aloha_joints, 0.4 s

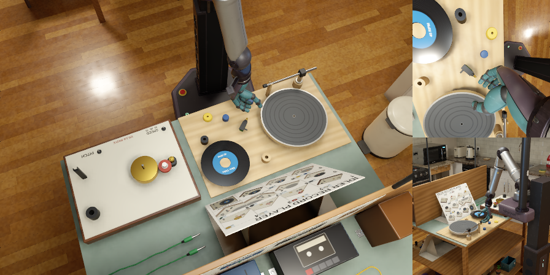R joints 19 60 16 113 119 -4 -9, 476 26 88, 43 62 -66, -34 -57 -75, 45, tips 15 17 124, 21 77 125, 4 76 125, -12 77 122, -27 79 110. Torso joints 908. Base. Camera 1055 -263 1161, -42 8 -91, 20 98 0
[0.333, 1.052, 0.272, 1.965, 2.082, -0.064, -0.153, 0.47, 0.015, 0.017, 0.124, 0.021, 0.077, 0.125, 0.004, 0.076, 0.125, -0.012, 0.077, 0.122, -0.027, 0.079, 0.110, 0.908, 0.000, 0.000, 0.000]

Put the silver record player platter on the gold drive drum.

[0.329, 1.084, 0.294, 1.978, 2.071, -0.013, -0.143, 0.47, 0.015, 0.017, 0.124, 0.022, 0.077, 0.125, 0.004, 0.077, 0.125, -0.012, 0.078, 0.122, -0.027, 0.079, 0.110, 0.908, 0.000, 0.000, 0.000]
